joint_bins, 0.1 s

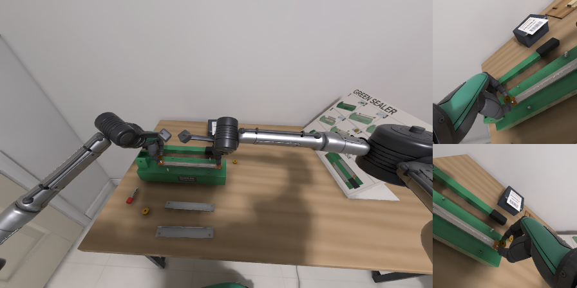R joints 87 42 -87 117 43 -88 88, 501 -95 101, 0 0 -100, 97 -22 0, 6, tips 15 32 125, 16 61 126, 7 45 63, -10 43 56, -22 42 51. L joints 51 37 -43 109 37 -83 34, 549 119 102, 0 0 -100, -97 22 0, 6, tips 16 -32 124, 16 -62 125, 6 -45 62, -10 -43 56, -22 -41 51. Torso joints 231. Base. Head -10 33. Camera 149 -16 490, 74 -15 -66, -17 -98 2

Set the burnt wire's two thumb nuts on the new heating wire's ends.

127 130 128 129 127 130 129 0 128 128 128 128 128 128 128 128 128 128 128 128 128 128 128 127 128 128 128 128 130 128 0 128 128 128 128 128 128 128 128 128 128 128 128 128 128 128 128 128 128 128 128 128
